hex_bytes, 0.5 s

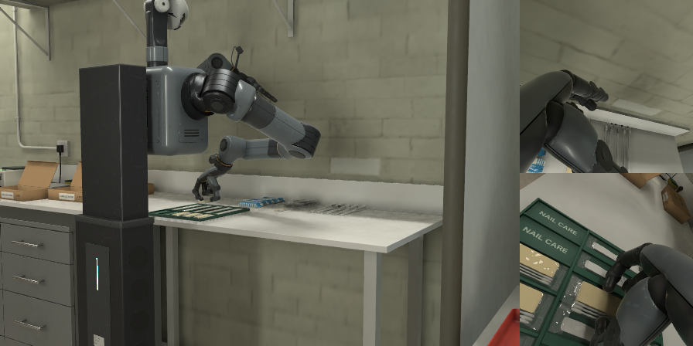R -185 264 2013, -1 100 -3, -74 2 67, 18, tips 17 22 108, 26 69 109, 6 45 64, -13 42 57. L 26 -110 2129, 71 51 -49, -35 -35 -87, 96, tips 17 13 122, 29 -106 123, 6 -107 125, -18 -107 121. Base. Camera 308, 0 8 100, 100 0 0

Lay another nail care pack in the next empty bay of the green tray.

C68A7A8B480080580EF91800800800800800800800800800800800800800800800800800800000800800800800800800800800800800800800800800800
